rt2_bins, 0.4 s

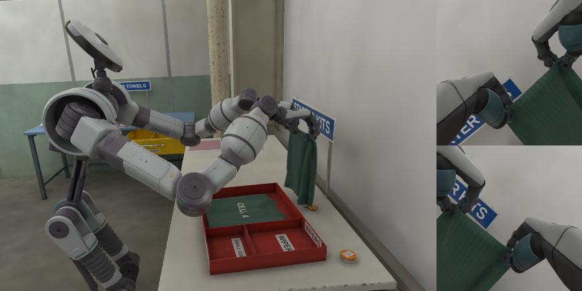R 924 -117 1180, 49 0 -87, 85 19 48, 2, tips 27 49 152, 30 73 155, 6 70 154. L 919 71 1179, 50 0 -86, -85 17 -49, 3, tips 18 -44 153, 29 -67 154, 6 -68 155. Base. Camera 418 -1310 1539, 10 95 -29, 99 -11 -4

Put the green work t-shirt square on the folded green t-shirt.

0 101 128 119 128 128 128 255 128 128 128 128 128 128 128 128 128 101 128 118 128 128 128 255 128 128 128 128 128 128 128 128 128 128 128 128
